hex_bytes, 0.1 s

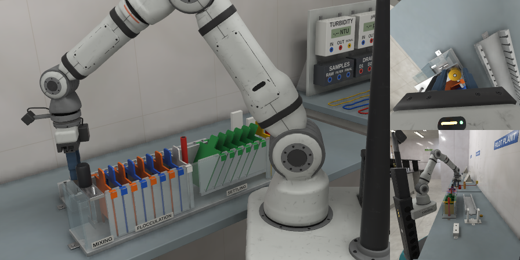R -321 457 1004, 0 100 0, -14 0 99, 39. Base. Camera 1422, -2 35 94, 100 7 0

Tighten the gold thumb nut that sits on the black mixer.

80180180A8007FF79299D800800800
